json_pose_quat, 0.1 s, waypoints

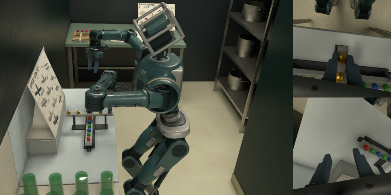R 382 -301 215, 12 11 -99, -68 73 0, 44. L 283 9 115, 0 0 -100, 10 99 0, 17. Base. Camera 311 1460 1043, -13 -86 -50, -99 12 6
{"right": {"position": [0.382, -0.301, 0.215], "rotation": [0.074, -0.364, 0.928, 0.030], "gripper": 0.044}, "left": {"position": [0.283, 0.009, 0.115], "rotation": [0.001, -0.051, -0.999, 0.001], "gripper": 0.017}, "base": [0.000, 0.000, 0.000]}

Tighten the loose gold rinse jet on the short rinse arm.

{"right": {"position": [0.382, -0.301, 0.216], "rotation": [0.075, -0.360, 0.929, 0.029]}, "left": {"position": [0.283, 0.009, 0.114], "rotation": [0.001, -0.303, -0.953, 0.000], "gripper": 0.012}, "base": [-0.001, 0.000, 0.000]}
